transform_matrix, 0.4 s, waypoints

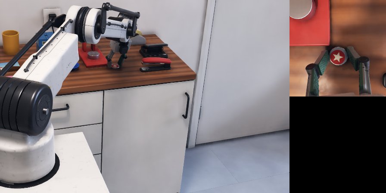R 881 -515 18, 35 6 -93, 17 -99 0, 41. Camera -1024 98 942, 82 -33 -48, -34 -94 7
matrix: 0.921 0.166 0.353 0.881 0.156 -0.986 0.058 -0.515 0.358 0.002 -0.934 0.018; gripper: 0.041

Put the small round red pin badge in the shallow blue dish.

matrix: 0.921 0.167 0.352 0.881 0.157 -0.986 0.057 -0.512 0.357 0.002 -0.934 0.059; gripper: 0.035
